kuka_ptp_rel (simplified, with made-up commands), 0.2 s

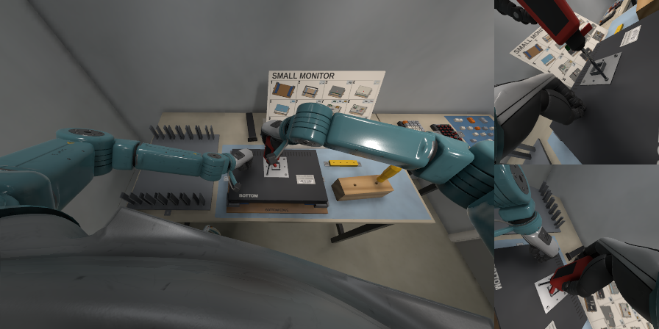R joints 74 19 -88 106 41 -69 48, 440 32 227, 7 -8 -99, 74 68 0, 37, tips 17 19 125, 20 70 125, 3 72 125. L joints 51 41 -95 103 -3 -44 80, 447 116 67, 19 -9 -98, -90 38 -21, 0, tips 13 -42 122, 22 -47 125, 4 -50 125. Torso joints 429. Base. Head 16 58. Camera 98 18 663, 51 14 -85, 27 -96 0

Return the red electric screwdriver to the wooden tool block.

R: PTP_REL {A1 0.70, A2 1.46, A3 -0.21, A4 -0.43, A5 3.83, A6 4.77, A7 -7.87}
R: GRIP(21.3)
R: SET_thumb({thumb_x 0.8, thumb_y -1.0, thumb_z 0.7})
L: SET_thumb({thumb_x -1.0, thumb_y 0.5, thumb_z -0.3})
